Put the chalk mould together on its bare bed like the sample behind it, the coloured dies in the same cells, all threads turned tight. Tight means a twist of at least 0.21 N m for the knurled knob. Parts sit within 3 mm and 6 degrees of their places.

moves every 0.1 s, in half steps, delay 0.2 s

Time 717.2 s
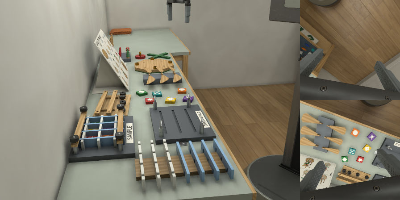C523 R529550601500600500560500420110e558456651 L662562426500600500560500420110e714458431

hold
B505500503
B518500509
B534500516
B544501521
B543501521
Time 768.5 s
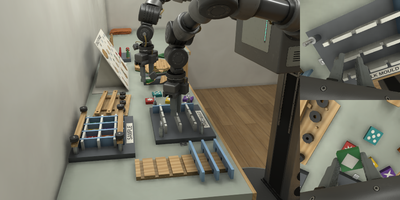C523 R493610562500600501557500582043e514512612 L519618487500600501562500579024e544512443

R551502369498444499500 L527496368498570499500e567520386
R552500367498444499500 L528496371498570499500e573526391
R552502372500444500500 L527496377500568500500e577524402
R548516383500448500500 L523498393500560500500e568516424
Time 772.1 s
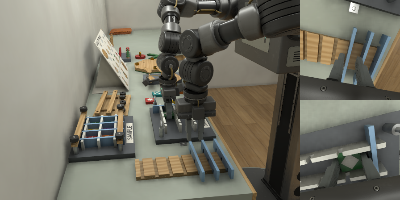C523 R511631515500600500492500600043e519529568 L528617444500600500600500510024e568519407

R500502500500500500505
hold
hold
R502492501
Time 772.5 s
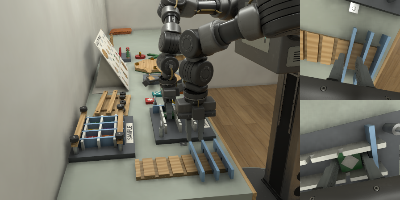C523 R511631515500600500492500600048e519529567 L528617444500600500600500510024e568519407

R502462501
R499426506
R496402527
R492402556
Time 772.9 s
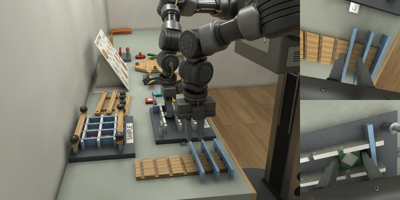C523 R511624516500600500492500600048e519524569 L528617444500600500600500510024e568519407

R485430593500498500500
R483464621501498498509e479458615
R480488635501496498500e481474624
R480496637e488482625
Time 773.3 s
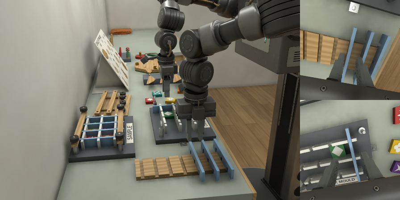C523 R509610532499600500491500600052e516512586 L528617444500600500600500510024e568519407

R480500637500496500500e495488624
R481500638
R482500636
R481504633501498498500
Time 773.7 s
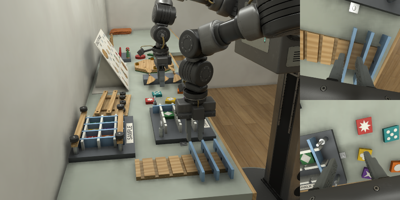C523 R505610559500600500489500599057e515510612 L528617444500600500600500510024e568519407

R483524616
R486544591502496501500e509526569
R493558555502498501500
R497554523
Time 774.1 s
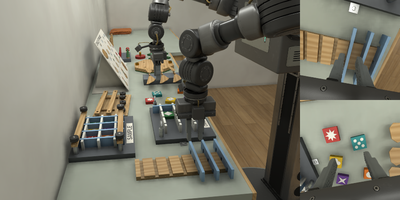C523 R502614582500600500487500599057e517512632 L528617444500600500600500510024e568519407

R500536504e493534505
hold
hold
hold
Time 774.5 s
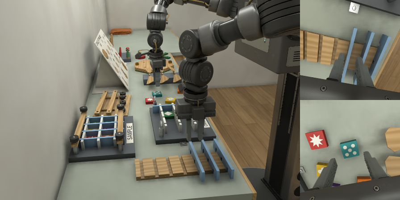C523 R502622585500600500487500599057e516519634 L528617444500600500600500510024e568519407

hold
R498520499
R500540500
R500552500500498500500
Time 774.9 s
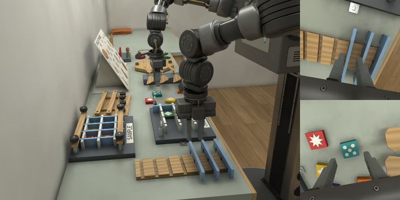C523 R501622585500600500487500599057e516519634 L528617444500600500600500510024e568519407

R500550500e492544498
R500546500e494550504
R502538501e496544505
R500524500
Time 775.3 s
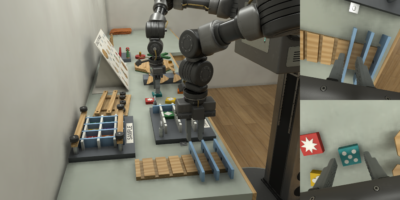C523 R502632585500600500486500599057e514528633 L528617444500600500600500510024e568519407

hold
hold
R500498500500500500476
hold
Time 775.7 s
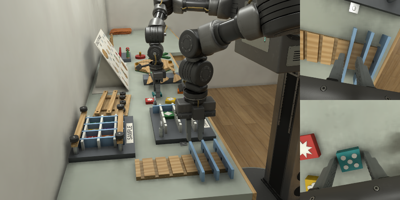C523 R502636585500600500486500599057e514531633 L528617444500600500600500510024e568519407

hold
hold
hold
hold
R500474500
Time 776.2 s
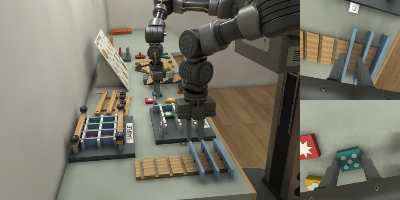C523 R501635585500600500486500599043e514531633 L528617444500600500600500510024e568519407

R502448496
R509422478
R519418452500502500500
R529438418
R537466393e486474406
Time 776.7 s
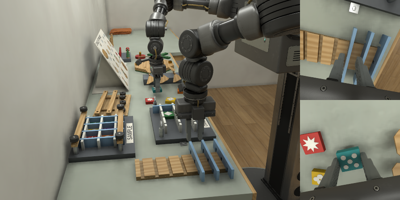C523 R502625583500600500486500599043e515523632 L528617444500600500600500510024e568519407

R541488380501502498500e484490387
R540496377500504500500e489498381
R542500378e494506386
R544502379498504499500e502508383
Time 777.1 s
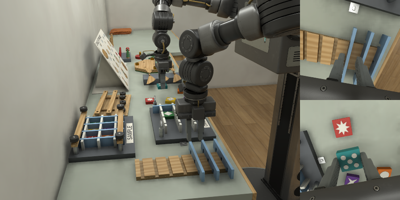C523 R509618562500600501488499599043e512520612 L528617444500600500600500510024e568519407

R544500379
R542498378
R540500382500502500500
R539502390499504502500
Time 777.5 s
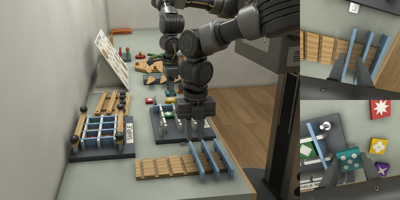C523 R518618537500600500490500600043e513521588 L528617444500600500600500510024e568519407

R529510418
R518518451
R507516481
hold
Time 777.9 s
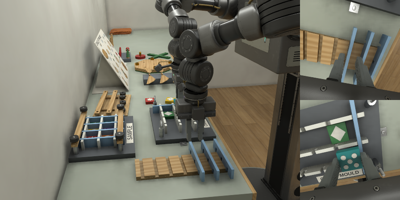C523 R525619518500600500492499600043e518524572 L528617444500600500600500510024e568519407

hold
hold
hold
R498502499
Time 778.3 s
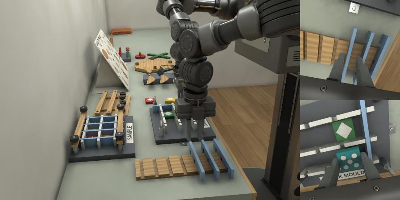C523 R525621517500600500492500600043e518525571 L528617444500600500600500510024e568519407

R498506499
R500510500
R502510501
R499510502
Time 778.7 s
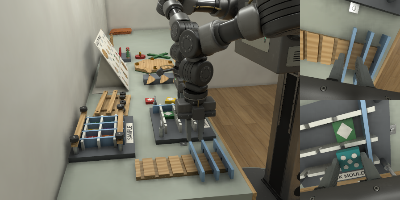C523 R525622516500600500492500600043e518526571 L528617444500600500600500510024e568519407

R499512502
R500512500
R502512501
R502510501
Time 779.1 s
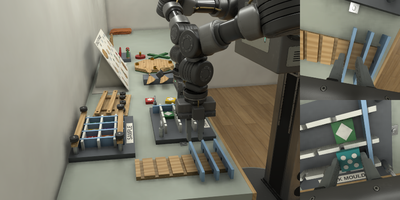C523 R525624516500600500492500600043e518528571 L528617444500600500600500510024e568519407

R500510500
R500510500
R500512500
R500512500
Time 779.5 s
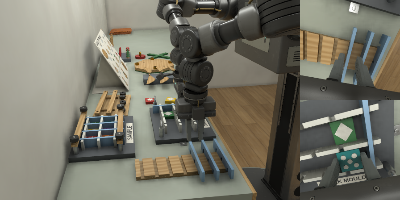C523 R525627516500600500492500600043e518530570 L528617444500600500600500510024e568519407

R500510500
R500510500
R500510500
R500512500
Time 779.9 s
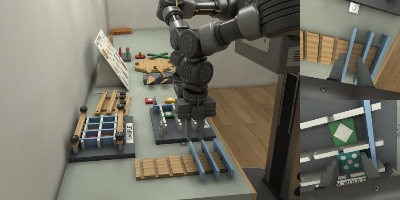C523 R525629516500600500492500600043e518531570 L528617444500600500600500510024e568519407

R502512501
R502508501
hold
R500502500
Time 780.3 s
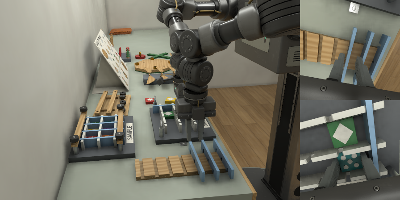C523 R525631516500600500492500600043e518533570 L528617444500600500600500510024e568519407

hold
hold
R500502500500500500510
R500502500500500500505
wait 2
R499478502
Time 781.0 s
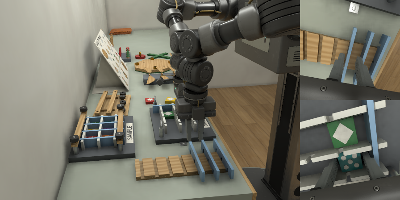C523 R525631516500600500492500600048e518533569 L528617444500600500600500510024e568519407

R500442500e504450506
R497416519500504500500
R492412552500510500500
R485434589500518500509
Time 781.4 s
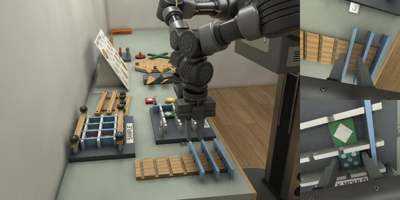C523 R525624517500600500492500600048e518525572 L528617444500600500600500510024e568520407

R479466615500522500500
R477490629501524498500
R477500633501526498500
R479506628501524498500e490500624
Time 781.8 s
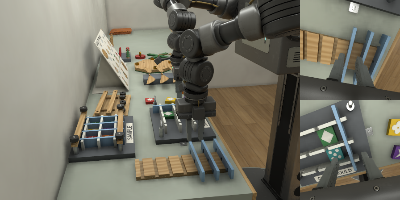C523 R522613535499600500504500600057e513519593 L528617444500600500600500510024e568520407

R482516618500524500500e497506615
R486528591500518500500e500516587
R491544554
R497540519
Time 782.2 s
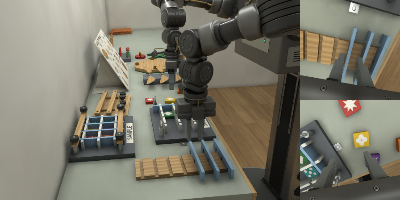C523 R518615559500600500521500598057e512521616 L528617444500600500600500510024e568519407

hold
hold
R500498500
hold
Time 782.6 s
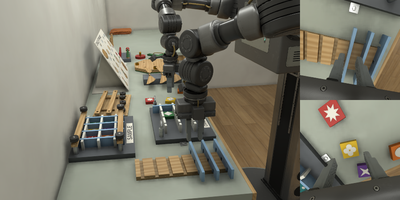C523 R517621563500600500523500597057e511524617 L528617444500600500600500510024e568519407

R500504500
R500520500500502500500
R500538500
R500550500
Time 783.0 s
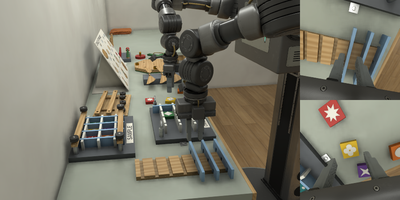C523 R517622564500600500523500597057e511526617 L528617444500600500600500510024e568519407

R500552500
R500546500
R500538500
R500522500
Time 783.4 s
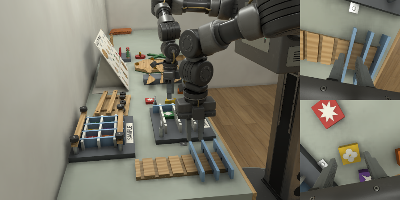C523 R517632564500600500524500597057e510533616 L528617444500600500600500510024e568519407

hold
hold
R500500500500500500476
hold
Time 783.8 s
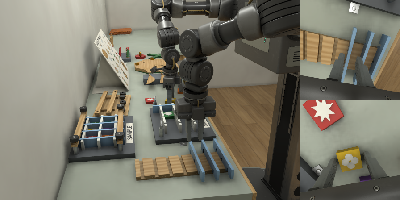C523 R517635564500600500524500597057e510536616 L528617444500600500600500510024e568519407

hold
hold
hold
hold
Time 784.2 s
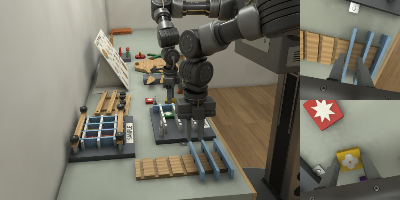C523 R517635564500600500523500597043e510536616 L528617444500600500600500510024e568519407

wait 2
R500474500
R500446496e504454497
R497422474500496500500
R498418445500492500500
R496438409500486500500
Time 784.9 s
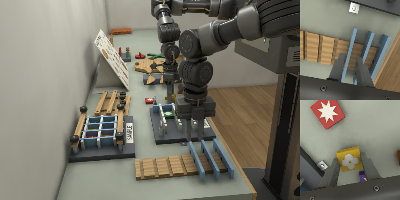C523 R517627562500600500523500597043e511529615 L528617444500600500600500510024e568519407

R491466382500482500500
R490490370501482498500e511492374
R490498366500482500500
R492500367499480502500
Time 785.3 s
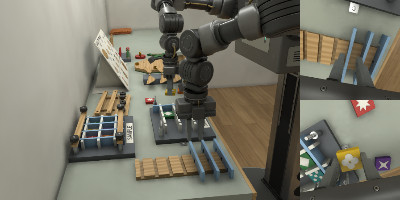C523 R515618541501600500512500599043e512523596 L528617444500600500600500510024e568519407

R493500369499480502500
R490500370499480502500
R492502380499482502500
R493512410499486502500
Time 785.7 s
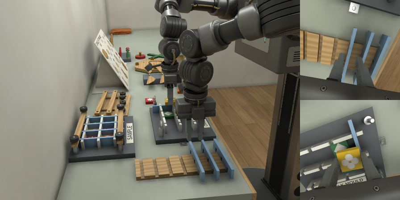C523 R514618515500600501499499600043e518524570 L528617444500600500600500510024e568519407

R496518445
R495516478
R498506495498498499500
hold
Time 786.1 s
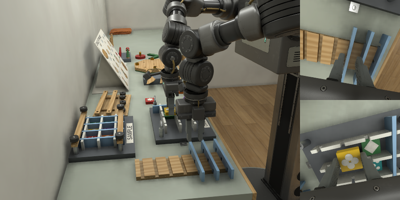C523 R513621501500600501492499600043e525528557 L528617444500600500600500510024e568519407

R500500500
hold
R500500500
R502502501
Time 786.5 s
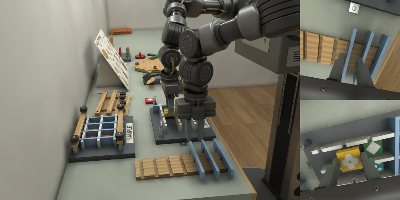C523 R513621501500600500492500600043e525528557 L528617444500600500600500510024e568519407

R500506500
R500510500
R500512500
R500512500
